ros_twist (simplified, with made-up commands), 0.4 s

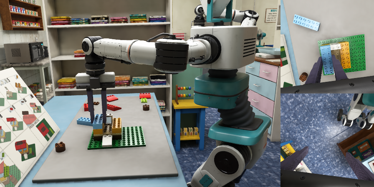R 339 -379 1080, 0 0 -100, 0 100 0, 128. L 282 540 922, 1 0 -100, -73 -68 -1, 31. Base. Camera -353 1082 1222, 61 -75 -25, -78 -62 -3

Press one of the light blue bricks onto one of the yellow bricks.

right_twist: {linear: {x: 0.000, y: 0.000, z: 0.000}, angular: {x: 0.00, y: 0.00, z: 0.00}}
right_gripper: {position: 0.128}
left_twist: {linear: {x: 0.001, y: 0.002, z: 0.021}, angular: {x: 0.00, y: 0.00, z: 0.00}}
left_gripper: {position: 0.000}
cmd_vel: {linear: {x: 0.000, y: 0.000}, angular: {z: 0.000}}
